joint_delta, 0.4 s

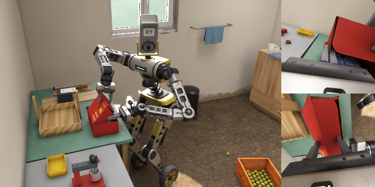R joints 116 -4 -110 67 -65 82 2, 483 58 175, 12 -5 -99, -89 44 -13, 58. L joints 19 49 -40 121 -17 -29 67, 521 150 112, 92 -38 -6, -38 -92 3, 2. Torso joints 352. Base. Camera 1307 1242 909, -62 -65 -43, -72 70 -1

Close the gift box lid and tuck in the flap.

R486503498493504498490499 L499499503502495500500501
